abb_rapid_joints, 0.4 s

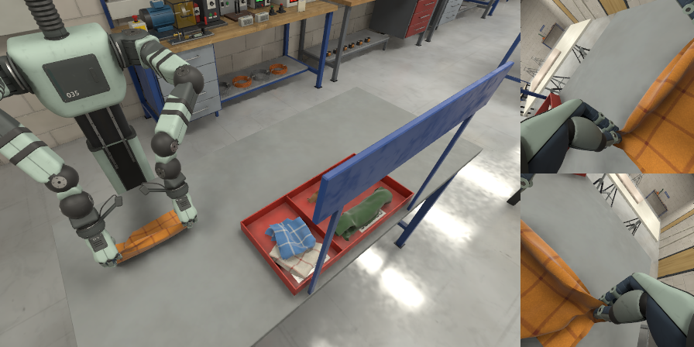R joints 108 0 20 81 21 -1 -1, 579 -120 53, -20 0 -98, 98 -4 -20, 0, tips 11 30 106, 18 42 106, 1 43 106, -11 39 102. L joints 87 17 71 71 54 17 -38, 583 91 52, -20 0 -98, -98 2 20, 0, tips 14 -31 106, 18 -42 105, 7 -42 106, -11 -38 102. Torso joints 835. Base. Camera 1115 25 770, -58 39 -72, 57 82 -1
T_ROB_R: MoveAbsJ [108.3,-0.1,20.4,81.2,21.4,-0.7,-1.2], vmax, fine, tool0;
T_ROB_R: g_MoveTo 0.1;
T_ROB_R: Set_thumb [11.1,30.0,106.0];
T_ROB_R: Set_index [17.5,42.2,105.5];
T_ROB_R: Set_middle [1.0,43.2,105.9];
T_ROB_R: Set_ring [-10.7,38.5,102.2];
T_ROB_L: MoveAbsJ [86.7,16.9,70.6,71.3,54.0,17.1,-37.6], vmax, fine, tool0;
T_ROB_L: g_MoveTo 0.0;
T_ROB_L: Set_thumb [13.6,-31.0,105.5];
T_ROB_L: Set_index [17.8,-41.5,105.3];
T_ROB_L: Set_middle [6.8,-41.6,105.7];
T_ROB_L: Set_ring [-10.5,-37.9,101.9];
Set_torso [834.6];
Set_base [0.0,0.0,0.0];

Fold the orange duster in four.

T_ROB_R: MoveAbsJ [102.1,-1.5,19.1,70.3,20.1,-5.6,-3.3], vmax, fine, tool0;
T_ROB_R: g_MoveTo 0.0;
T_ROB_R: Set_thumb [16.3,65.6,89.0];
T_ROB_R: Set_index [15.7,23.1,96.5];
T_ROB_R: Set_middle [4.1,33.5,101.0];
T_ROB_R: Set_ring [-10.5,38.4,101.7];
T_ROB_L: MoveAbsJ [83.9,11.8,68.6,58.5,50.4,11.8,-42.9], vmax, fine, tool0;
T_ROB_L: Set_thumb [16.6,-63.4,88.7];
T_ROB_L: Set_index [15.6,-22.9,96.1];
T_ROB_L: Set_middle [4.1,-32.7,100.0];
T_ROB_L: Set_ring [-10.5,-37.8,101.8];
Set_base [-0.2,0.1,0.0];
